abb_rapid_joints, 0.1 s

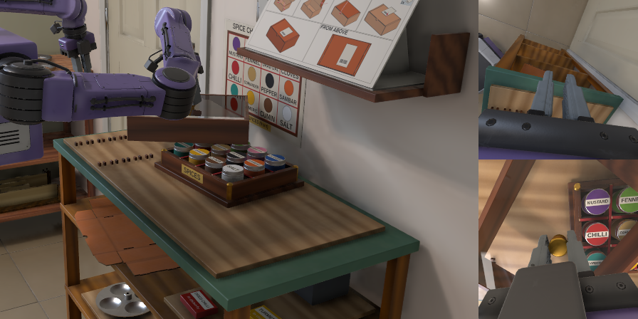R joints 83 15 110 81 -75 -118 93, 595 -16 1014, 31 4 -95, 12 -99 0, 27. L joints 155 74 28 113 -56 -95 -26, 480 395 1003, 19 7 -98, 98 8 20, 18. Torso joints 728. Base. Camera -349 -1414 1466, 59 73 -35, 79 -61 5
T_ROB_R: MoveAbsJ [83.5,15.3,109.9,80.6,-74.9,-118.1,92.6], vmax, fine, tool0;
T_ROB_R: g_MoveTo 26.6;
T_ROB_L: MoveAbsJ [155.3,73.7,28.3,112.6,-56.1,-94.7,-25.6], vmax, fine, tool0;
T_ROB_L: g_MoveTo 18.0;
Set_torso [728.1];
Set_base [0.0,0.0,0.0];

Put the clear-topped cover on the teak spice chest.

T_ROB_R: MoveAbsJ [86.1,25.2,106.2,87.1,-69.9,-122.4,113.0], vmax, fine, tool0;
T_ROB_R: g_MoveTo 14.1;
T_ROB_L: MoveAbsJ [155.4,73.9,28.2,112.8,-56.2,-94.8,-25.4], vmax, fine, tool0;
